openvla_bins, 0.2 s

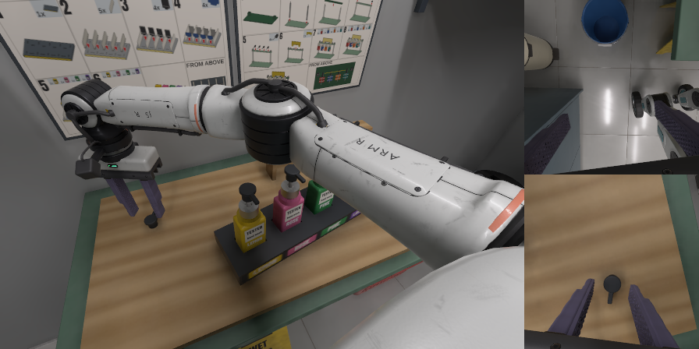R -265 81 554, 1 75 66, -100 -5 6, 52. L -400 384 180, 0 75 67, 85 -35 40, 128. Base. Head -32 42. Camera 504, 0 -75 -67

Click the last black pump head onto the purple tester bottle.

128 128 128 128 128 128 104 128 128 128 128 128 128 255 128 128 128 128 128
